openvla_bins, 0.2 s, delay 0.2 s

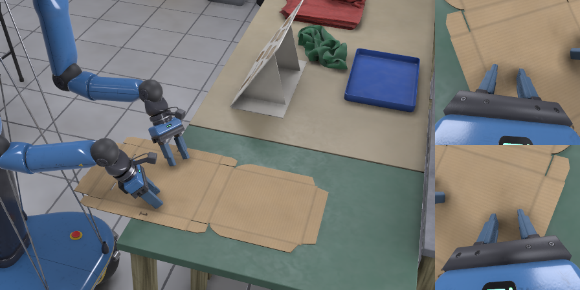R -178 149 1781, 54 58 61, 24 59 -77, 43. L -121 42 1925, 37 92 15, -74 39 -54, 43. Base. Camera 1999, 3 -80 -60

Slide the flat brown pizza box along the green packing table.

125 125 117 129 132 128 117 130 116 129 125 126 125 116 128 128 128
